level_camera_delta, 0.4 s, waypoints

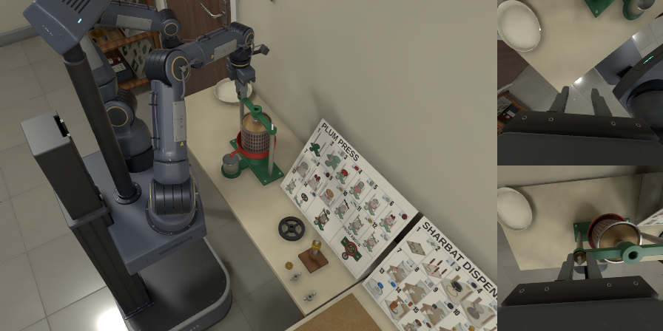R -33 975 1121, 0 100 0, 52 0 -85, 23. L -260 984 1207, 0 100 0, -24 0 -97, 43. Base. Camera 1236, -1 78 63, 100 1 0

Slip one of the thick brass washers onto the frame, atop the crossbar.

R499501500500500500513 L500500500 B500500500
